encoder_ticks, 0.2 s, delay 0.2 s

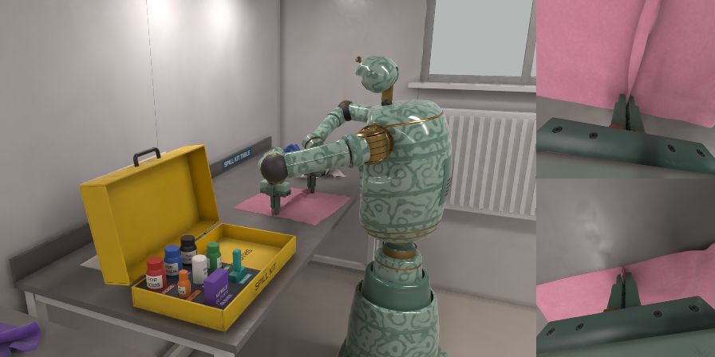R joints 103 36 -115 117 -121 81 -25, 416 -144 14, 1 0 -100, -99 12 -1, 3. L joints 87 39 -94 109 107 -99 6, 451 156 14, 0 1 -100, -99 10 0, 3. Torso joints 288. Base. Camera -253 1681 667, 41 -86 -30, -90 -43 -1
3218,2458,742,3375,667,2966,1767,3,3037,2489,977,3285,3267,922,2112,3,288,0,0,2048

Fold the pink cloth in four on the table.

3230,2463,747,3382,675,2975,1761,0,3051,2492,977,3295,3283,913,2121,0,288,0,0,2048
